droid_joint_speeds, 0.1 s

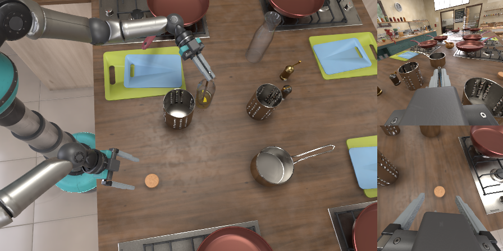R joints 85 14 -113 100 -138 53 -102, 450 92 148, 50 31 -81, 51 -86 -1, 80. L joints 6 40 38 63 98 -64 -78, 455 515 212, 93 -28 -24, -29 -96 -1, 6. Torso joints 439. Camera 640 41 1014, -16 32 -93, 80 59 7

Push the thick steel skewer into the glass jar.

[0.00, 0.02, 0.00, 0.03, -0.02, 0.01, 0.01, 0.00, -0.05, 0.01, 0.02, 0.14, -0.02, 0.02, 0.13, 0.42, 0.000]
